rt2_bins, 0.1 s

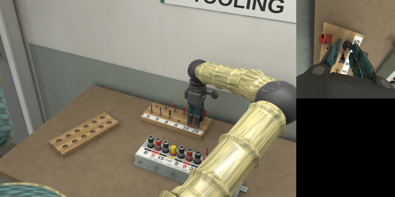R 848 -488 73, -1 0 -100, -86 52 1, 33. Base. Camera -268 -241 942, 83 -4 -56, -5 -100 -2

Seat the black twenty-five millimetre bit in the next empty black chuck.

0 128 128 128 128 128 128 255 128 128 128
